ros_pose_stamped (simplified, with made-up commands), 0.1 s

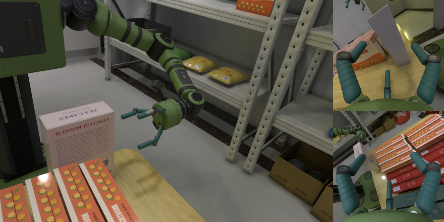R 515 -229 854, 27 84 -47, 96 -22 16, 102. L 408 178 672, -9 -99 -7, -100 9 -1, 102. Camera 834 -163 1054, -58 64 -51, 69 72 12
right_pose: {position: {x: 0.5149, y: -0.2289, z: 0.8542}, orientation: {x: -0.644, y: -0.567, z: -0.441, w: 0.262}}
right_gripper: {position: 0.1019}
left_pose: {position: {x: 0.4076, y: 0.1776, z: 0.6724}, orientation: {x: 0.491, y: -0.541, z: 0.463, w: 0.502}}
left_gripper: {position: 0.1020}

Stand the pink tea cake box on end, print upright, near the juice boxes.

finished: true
